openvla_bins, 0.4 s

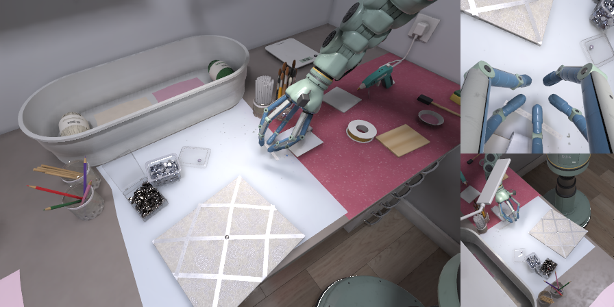R 107 -28 671, -51 72 47, -18 -62 76, 33, tips 0 -23 191, 22 -7 191, 13 18 191, -13 18 191, -21 -7 191. Camera 567, -4 -63 -77

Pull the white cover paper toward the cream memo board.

126 126 127 128 128 128 51 128 127 128 129 127 128 129 129 128 127 129 128 126 128 128
